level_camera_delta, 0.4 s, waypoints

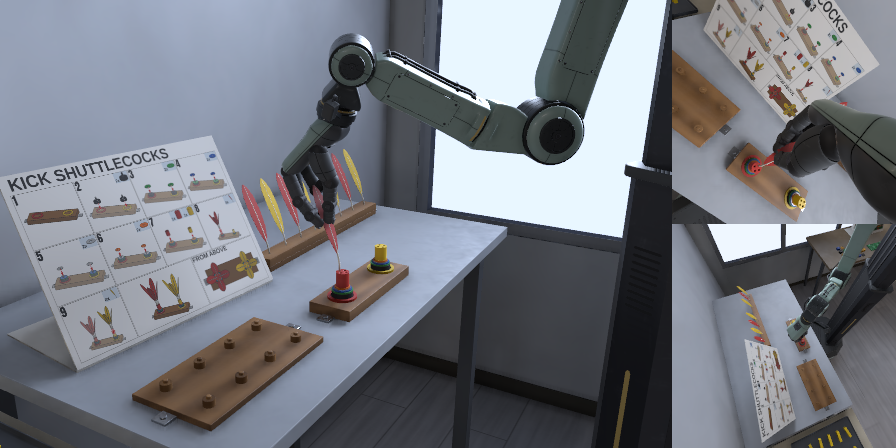R -17 339 1078, 31 95 -8, -85 31 42, 0, tips 21 50 148, 31 65 150, 10 63 149, -13 51 68. Base. Camera 1344, 0 31 95, 100 -1 0

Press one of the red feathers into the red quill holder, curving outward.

R503506498500498503500t503529486i497486494m497487492r500501499 B500500500
